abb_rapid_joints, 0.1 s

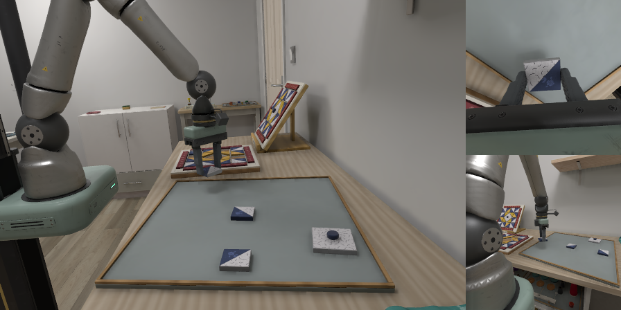R joints -3 20 0 123 -1 38 55, 452 23 81, 0 0 -100, -78 -62 1, 51. Torso joints 471. Base. Camera 502 -781 337, 2 96 -27, 100 -4 -7
MoveAbsJ [-3.1,19.6,0.2,122.7,-0.5,37.9,55.4], vmax, fine, tool0;
g_MoveTo 51.0;
Set_torso [470.8];
Set_base [0.0,0.0,0.0];

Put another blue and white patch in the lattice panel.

MoveAbsJ [-6.3,20.8,4.5,120.8,-2.2,38.4,57.3], vmax, fine, tool0;
g_MoveTo 48.9;
Set_base [0.0,0.1,0.0];
